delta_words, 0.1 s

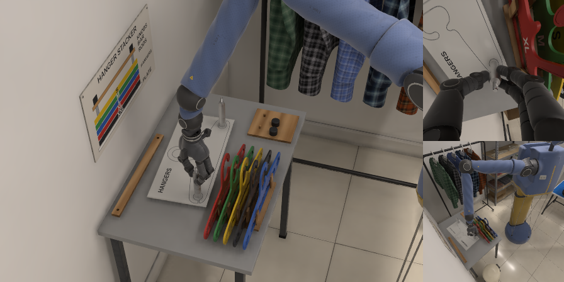R -105 1607 1452, 1 100 0, 74 -1 -67, 12, tips 0 -19 176, 15 15 178, -15 16 178. Base. Camera 2504, -2 71 71, 100 3 0

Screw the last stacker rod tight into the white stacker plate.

R left 2 down 1 near 1 cw 25 close 12t500516494i500489495m500485494 B500500500
